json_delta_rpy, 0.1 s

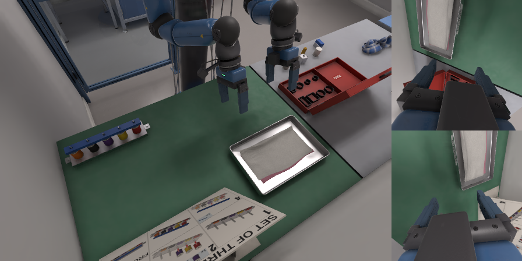R 483 -33 998, 43 10 -90, 87 21 44, 94. L 437 168 998, 42 10 -90, -88 -20 -44, 94. Base. Camera 869 -288 1530, -50 16 -85, 28 96 2

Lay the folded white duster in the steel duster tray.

{"left": {"position": {"x": -0.6, "y": -0.1, "z": 0.8}}}
